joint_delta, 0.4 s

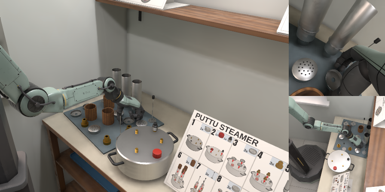R joints 62 18 66 -17 -50 29, 345 -561 27, 0 0 -100, 10 -100 0, 69, tips 19 12 149, 31 100 150, 8 100 150, -13 49 79. Torso joints 827. Base. Camera -641 -213 752, 80 -35 -49, -38 -92 3

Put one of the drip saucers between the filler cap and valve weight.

R500500490498509503473t500512500i500490500m500492500r500500500 B500500500
